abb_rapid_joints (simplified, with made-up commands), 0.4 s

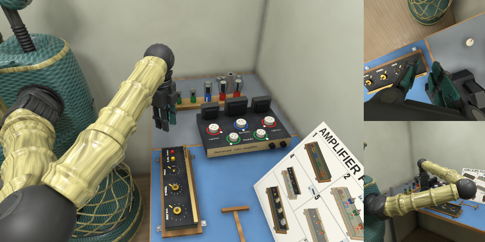R joints 120 64 80 131 -68 -96 107, 512 -249 159, -2 -2 -100, 64 77 -3, 30. Torso joints 507. Base. Camera 526 -875 685, 5 76 -64, 99 -11 -5
MoveAbsJ [120.2,63.6,80.5,131.4,-68.1,-96.0,107.1], v10, fine, tool0;
g_MoveTo 30.1;
Set_torso [506.9];
Set_base [0.0,0.0,0.0];

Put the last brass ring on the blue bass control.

MoveAbsJ [116.6,52.4,85.6,131.6,-67.5,-93.8,73.1], v300, fine, tool0;
